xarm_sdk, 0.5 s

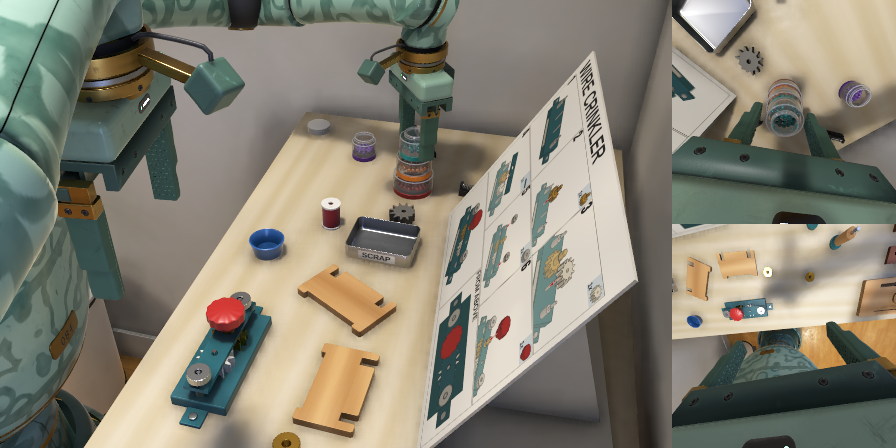R 331 -109 296, 0 0 -100, 0 -100 0, 110. L 516 411 83, 0 1 -100, -47 88 1, 58. Base. Camera 549 -513 622, -13 79 -60, 99 15 -2
right.set_servo_cartesian([331.0, -108.8, 295.9, -180.0, 0.1, 0.0])
right.set_gripper_position(850)
left.set_servo_cartesian([516.2, 411.4, 83.2, 179.6, 0.0, -151.7])
left.set_gripper_position(449)
base.move(0.0, 0.0, 0.0)

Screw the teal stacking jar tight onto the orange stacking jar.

right.set_servo_cartesian([331.0, -108.7, 295.8, -180.0, 0.1, 0.0])
left.set_servo_cartesian([515.5, 411.8, 85.2, 179.6, 0.0, -86.6])
base.move(0.0, 0.1, 0.0)
